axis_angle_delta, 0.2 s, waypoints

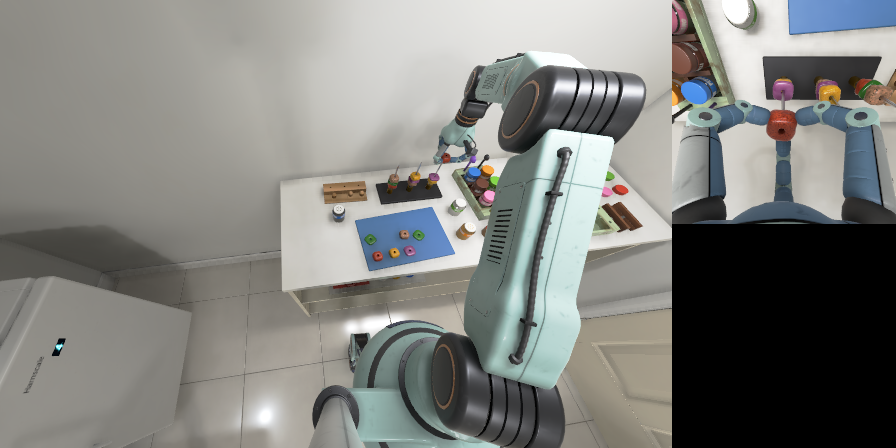R 612 -156 166, 1 -1 -100, 37 93 0, 29, tips 0 -24 132, 20 11 133, -19 10 132. Base. Camera 35 211 731, 49 0 -87, 1 -100 0

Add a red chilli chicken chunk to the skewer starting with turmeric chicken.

position: 0.0 0.0 -2.5; gripper: 1.6; thumb: 0.0 0.2 -0.2; index: -0.2 -0.3 -0.2; middle: 0.2 -0.3 -0.1
base: 0.0 0.0 0.0
